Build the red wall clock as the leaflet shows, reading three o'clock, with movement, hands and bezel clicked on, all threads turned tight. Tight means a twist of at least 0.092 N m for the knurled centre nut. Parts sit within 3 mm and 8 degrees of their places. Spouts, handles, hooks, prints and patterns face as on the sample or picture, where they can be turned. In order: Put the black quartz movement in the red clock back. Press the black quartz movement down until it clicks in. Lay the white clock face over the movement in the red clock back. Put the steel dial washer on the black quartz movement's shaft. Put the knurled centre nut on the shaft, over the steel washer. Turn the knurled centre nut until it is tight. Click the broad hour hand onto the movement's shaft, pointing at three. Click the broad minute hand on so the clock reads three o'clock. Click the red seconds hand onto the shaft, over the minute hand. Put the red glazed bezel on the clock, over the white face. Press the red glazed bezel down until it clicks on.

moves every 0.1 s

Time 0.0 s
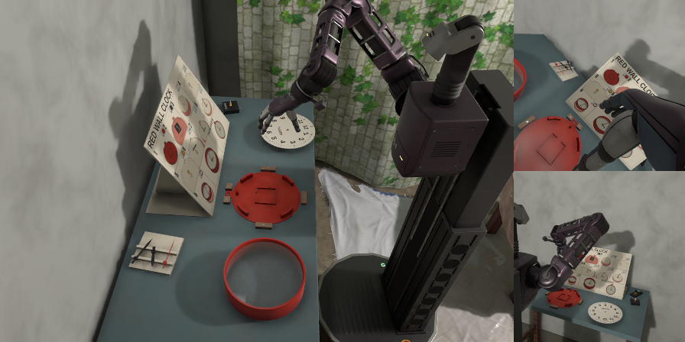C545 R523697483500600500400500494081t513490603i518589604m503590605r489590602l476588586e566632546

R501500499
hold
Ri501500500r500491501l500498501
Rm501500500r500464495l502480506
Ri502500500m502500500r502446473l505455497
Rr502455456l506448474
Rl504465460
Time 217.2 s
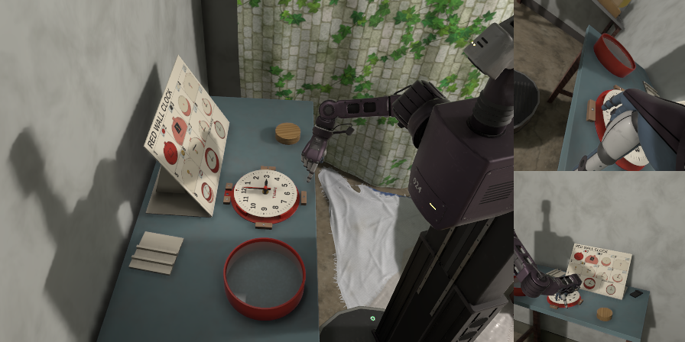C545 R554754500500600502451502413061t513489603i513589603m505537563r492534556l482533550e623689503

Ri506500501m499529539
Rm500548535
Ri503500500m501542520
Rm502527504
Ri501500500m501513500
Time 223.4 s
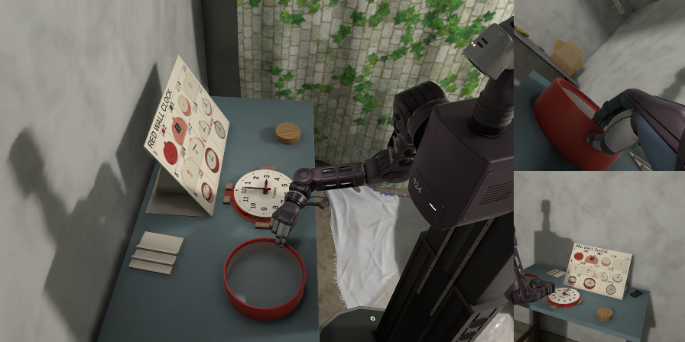C545 R525758431471577443465436432008t513528604i519549605m506549605r492534554l482533549e605719470

Rt501510497m499493497r500500498l500500498
Rt501511497m499492497r500500498l500500498
Rt501512496i499494498
hold
R500499499t501514495i498493498m499491496r500501498l500501499
R500497499
R500493499t502516494i498492497m499490495l500501499
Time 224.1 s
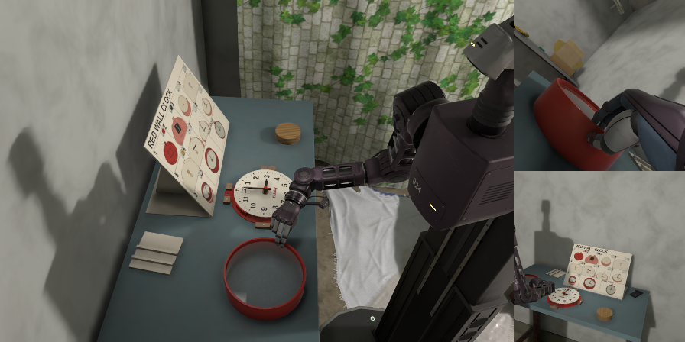C545 R525757431472577443465436432007t513529604i519549605m505548605r492534550l482534546e606719471

R500488499t502517493i499491496r500501499l500501499
R500483499t502518493m500490495r500501499l500500499
R500480499t502519493i498490496r500501498l500500499
R500479499t502520492i498489496m499489494
R500479499t503521492i497488496m498487493l500500499
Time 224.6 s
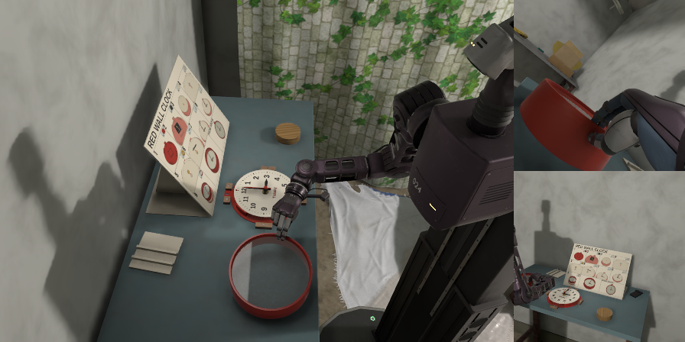C545 R525748431472577443465437431007t511530604i520549605m506549606r492535548l482534544e608717473

R500480499t505521491i498488495m498485492
R500482499
R500485499
R500490499t505522491i497487495r499501499l500501499
R500495499
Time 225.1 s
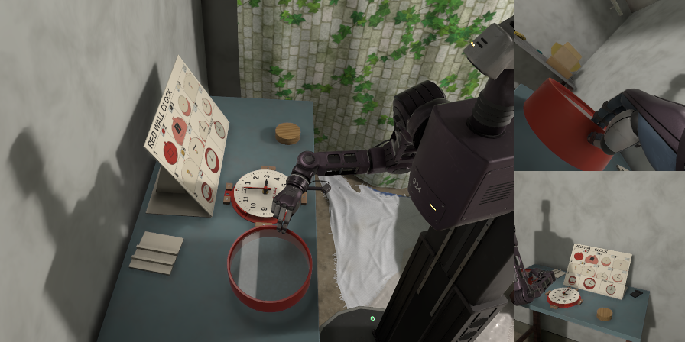C545 R525741431472577443465437431006t512530604i520549605m506548606r492536548l481535544e609716476

hold
hold
R500499499
hold
R500497501
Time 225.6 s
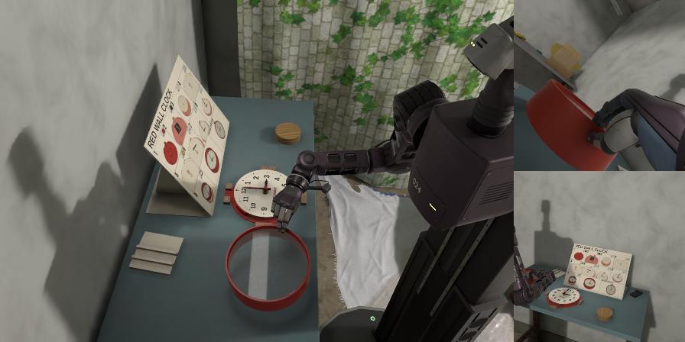C545 R525741431472577443465436431006t513530604i519549605m506548606r491536547l481535543e609716476

R502493504499502501500
R504488511498505501500
R506482519498508501500
R509479526498510501500
R511479533498513501500
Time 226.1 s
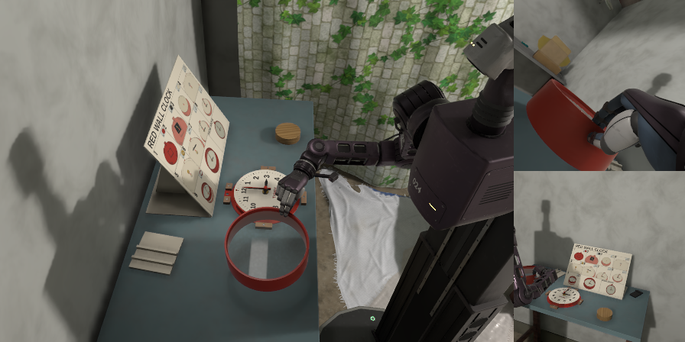C545 R527734440465576445458435436006t513530604i519549606m506548606r491536547l481535543e616713479

R511481537497515502500
R512485540497516502500i499487494m498486491
R512491541498516502500
R512498541498516502500
R512504541498517502500e520493493
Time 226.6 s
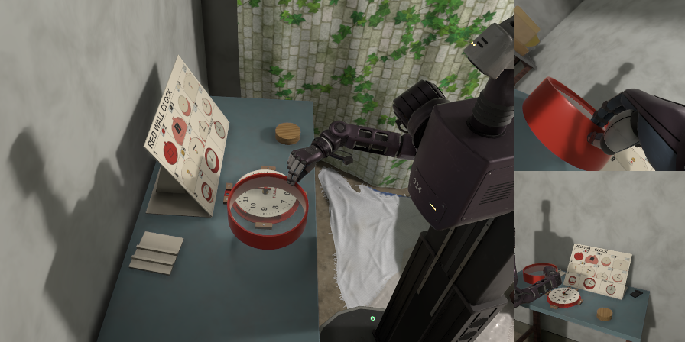C545 R533728465447573457443432455006t513530604i521548605m508548606r491536547l481535543e630708477

R512509540498516502500i497489496m496485491e517492496
R512514540498516502500e511497492
R511518539499516502500
R510523535499515502500
R509526531499513502500
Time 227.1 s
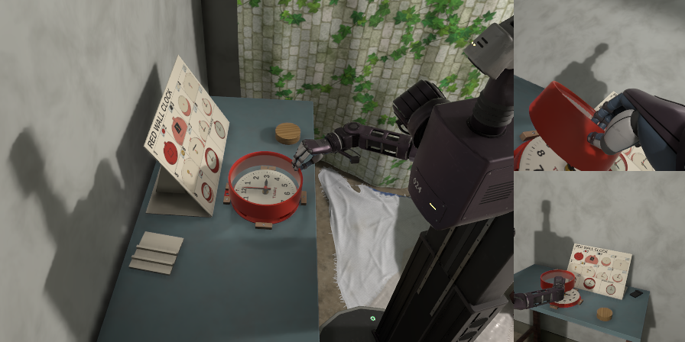C545 R538736485436571471435429472006t513530604i520549606m505548606r491536547l481535543e635708472

R507528526499511502500
R505527518500508502500
R503522511500505501500
R501514505500503501500
R500507502
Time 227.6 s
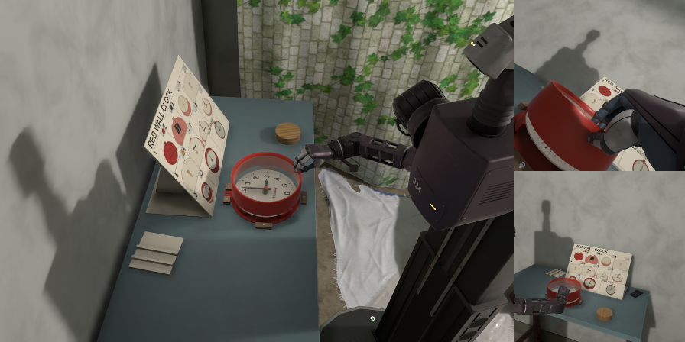C545 R541749495431569479433428482006t512530604i520549606m505548606r491536547l481535543e630712467

R500503499
hold
Rt505522491i498487494m499486491
hold
hold
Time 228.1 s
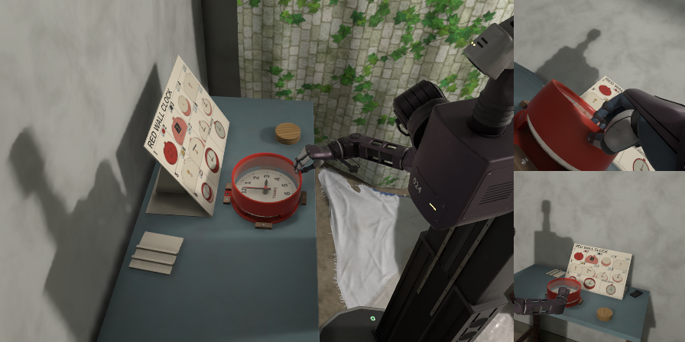C545 R541749495431569479433428482006t512530604i520548605m504547606r491536547l481535543e630713467

hold
R499498499
hold
hold
R500499498
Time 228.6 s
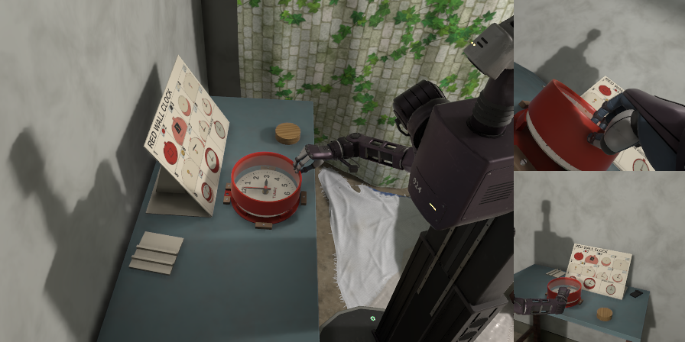C545 R541749495431569479433428482006t512530604i521548605m504547606r491536547l481535543e630713467

hold
hold
R499500498500500500500
R499502498501500499500
R498504498501500499500
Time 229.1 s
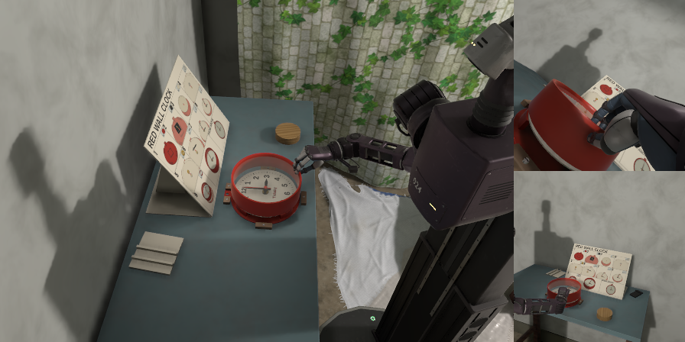C545 R540750494432571480432429481006t512530604i521548605m504547605r491536547l481535543e630713467

R498506498500500499500
R499507498
R499508498
R500509498
R500509498
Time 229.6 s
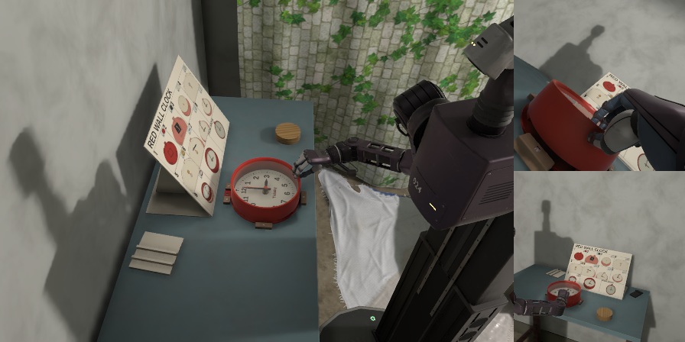C545 R540755494433571480431430481006t512530604i521548605m504547605r491536547l481535543e628714467

R500507499
R499505499
hold
R500500499
hold
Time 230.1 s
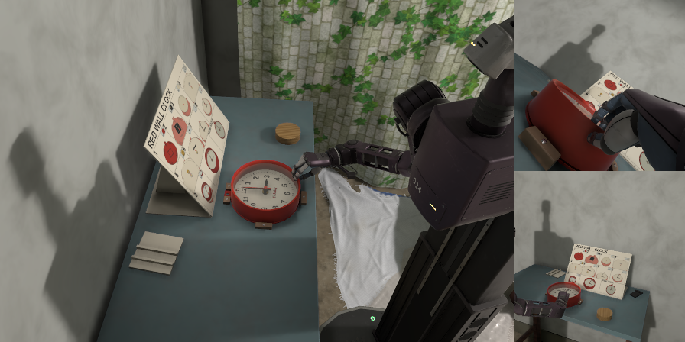C545 R540757494433571480431430481006t512530604i521548605m504547605r491536547l481535543e626715467

hold
R500499499500500500500t504518493i497490495m500489493
Rt502507498i499496499m500496498
Rt500499500i500501500m500501500
R499499498t500497500i501503500m500503500
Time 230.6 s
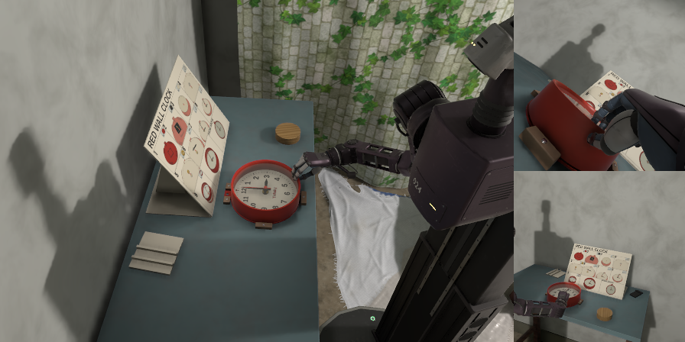C545 R540757494433572480431430481008t512529604i520550605m504549606r491536547l481535543e626714467

Rt500495500i501504500m500504500
Rt501493500i500507500m500508499r500500502l500500502
Rt501493500m501507499r500498505l501498504
Rt500497501i499503500m501505500r500499503l501497504
Rm501501500r500498505l501498504
